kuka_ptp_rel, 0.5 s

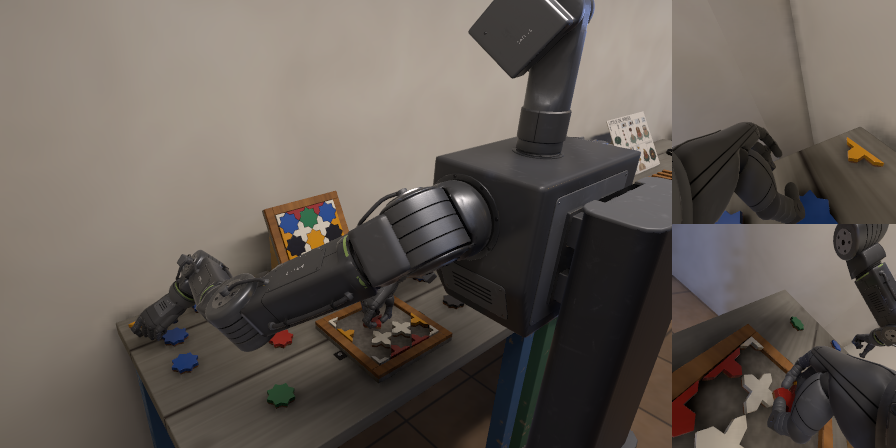R joints 68 30 -108 112 58 -35 2, 335 29 48, 1 0 -100, 1 100 0, 6, tips 15 25 90, 15 50 92, 6 37 53, -8 35 47, -18 35 43. L joints 46 37 -52 59 13 -75 127, 621 441 49, 41 3 -91, 8 -100 0, 22, tips 14 -15 91, 13 -64 91, 5 -37 62, -8 -34 55, -18 -33 50. Torso joints 802. Base. Camera -293 620 695, 73 -55 -41, -60 -80 0

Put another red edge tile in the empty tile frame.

R: PTP_REL {A1 -0.59, A2 0.55, A3 0.48, A4 1.92, A5 -2.84, A6 -1.17, A7 2.21}
R: GRIP(0.0)
L: PTP_REL {A1 -1.29, A2 2.00, A3 0.37, A4 4.22, A5 0.20, A6 -1.60, A7 0.97}
SET_base({forward 80.4, left 2.3, turn_left 0.00})
